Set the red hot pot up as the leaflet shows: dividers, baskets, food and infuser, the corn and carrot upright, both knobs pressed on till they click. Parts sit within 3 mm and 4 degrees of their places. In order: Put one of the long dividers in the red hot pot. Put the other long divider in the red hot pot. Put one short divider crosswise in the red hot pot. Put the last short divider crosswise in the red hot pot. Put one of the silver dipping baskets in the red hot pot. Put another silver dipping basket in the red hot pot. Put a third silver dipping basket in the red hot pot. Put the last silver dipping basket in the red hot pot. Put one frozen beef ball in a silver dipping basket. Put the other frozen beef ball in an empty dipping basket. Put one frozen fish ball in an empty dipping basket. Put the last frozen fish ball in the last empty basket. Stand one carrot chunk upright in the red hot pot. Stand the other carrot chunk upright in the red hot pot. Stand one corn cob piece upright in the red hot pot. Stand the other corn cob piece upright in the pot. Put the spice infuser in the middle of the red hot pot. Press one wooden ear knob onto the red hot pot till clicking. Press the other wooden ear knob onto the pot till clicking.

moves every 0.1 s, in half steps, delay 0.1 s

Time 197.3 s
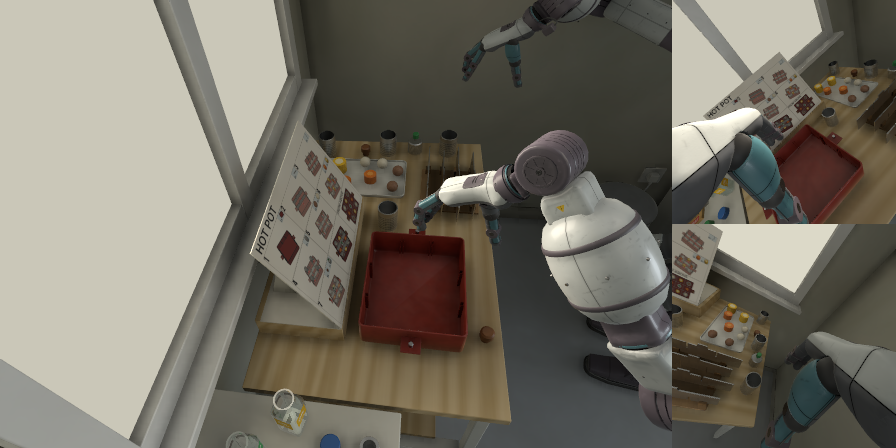C548 R599665531500600500410499544119t521486652i530630654m506630655e695643604 L549665390500600500590500457119t521513652i530370654m506370654e627682309

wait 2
R500500500
Re502496500 L500502500e504498501
R500502500 Le506494499
Re506490501 Le506496499
Re506490501 Le506498501
Re506488499 Le508496501
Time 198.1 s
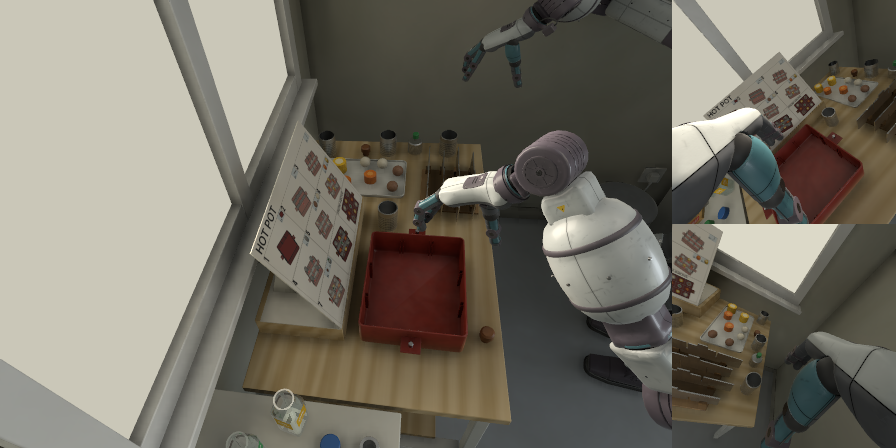C548 R599665531499600500410499544119t521486652i530630654m506630655e696642604 L549665390500600500590500457119t521513652i530370654m506370654e628681309

Re506486499 Le510492502
R500502500e508484499 L500502500e512492502
Re508482499 Le512492502
Re510482500 Le514492502
Re510480500 Le514490502
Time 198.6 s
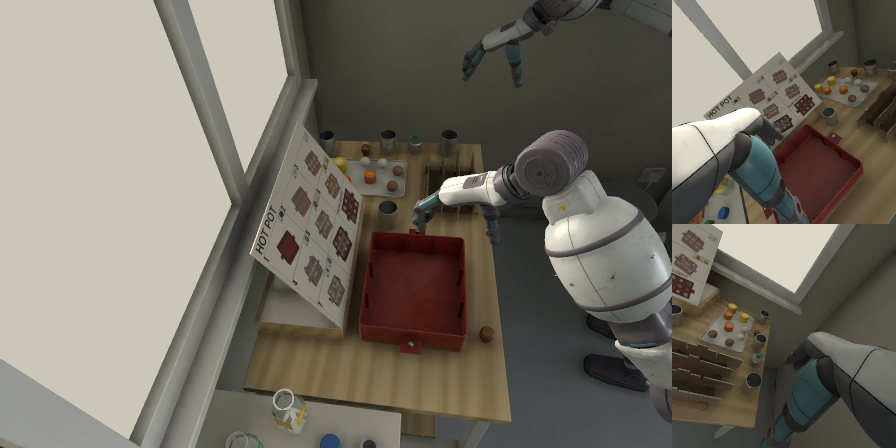C548 R599665531500600500410499544119t521486652i530630654m506630655e697638604 L549665390500600500590500457119t521513652i530370654m506370654e631679309

Re510478500 Le516488501
Re510478500 Le516488501
R502502500e510476500 Le516488503
Re510476500 Le516488503
Re508478499 L500502500e516488503
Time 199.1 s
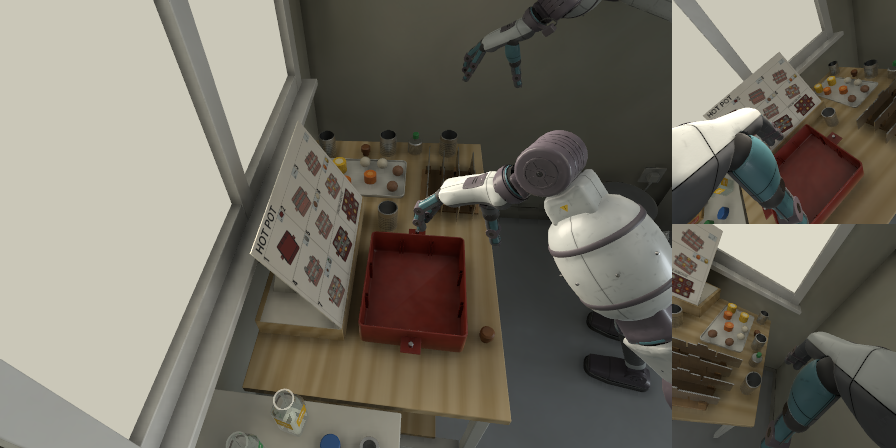C548 R599665531500600501410500544119t521486652i530630654m506630655e700632604 L549665390500600500590500457119t521513652i530370654m506370654e635676310

Re508480499 Le516488503
Re509480497 Le516486503
Re509476497 Le518484503
Re509474497 Le520484503
R500502500e509472497 Le520484503
